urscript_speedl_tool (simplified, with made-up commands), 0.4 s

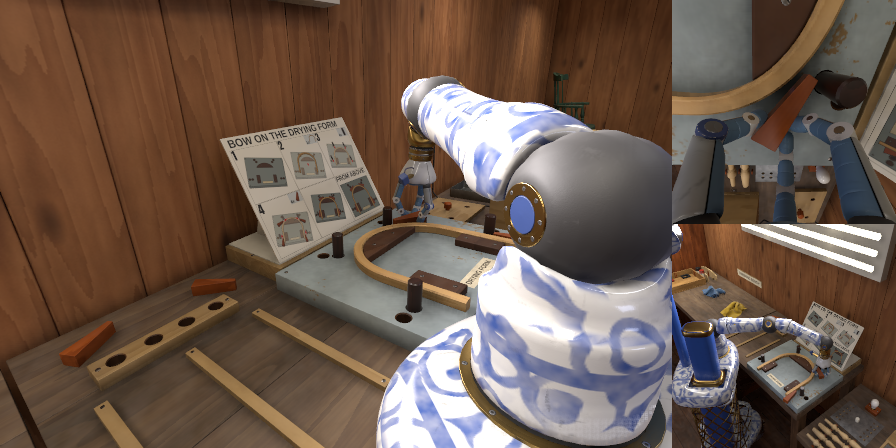R 185 349 910, -10 100 0, -44 -4 90, 22, tips 0 -30 147, 13 8 144, -8 8 144. Base. Camera 414, -2 37 93, 100 6 0

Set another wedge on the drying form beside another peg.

speedl(in_tool([-0.001, -0.001, 0.009, 0.00, 0.02, 0.00]), a=5)
rq_move(243)
set_thumb([0.000, 0.000, 0.000])
set_index([0.000, 0.000, 0.000])
set_middle([0.000, 0.000, 0.000])
set_base([0.000, 0.000, 0.000])
